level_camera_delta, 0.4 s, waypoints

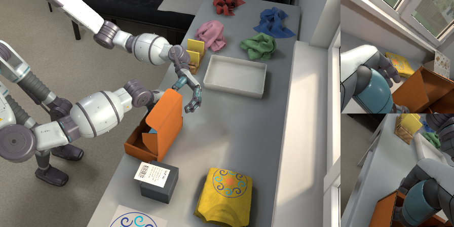R -47 1068 932, 15 99 -9, 56 -1 83, 4, tips 21 43 153, 29 66 154, 6 70 154. L 43 960 890, -44 35 -83, -88 0 47, 53, tips 21 -18 153, 30 -91 154, 5 -91 154. Base. Camera 1830, 0 75 66, 100 0 0

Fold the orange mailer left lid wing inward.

R500505500500500500496t504522492i500488495m501493496 L530500562506500496493t500493500i500500500m500500500 B500500500
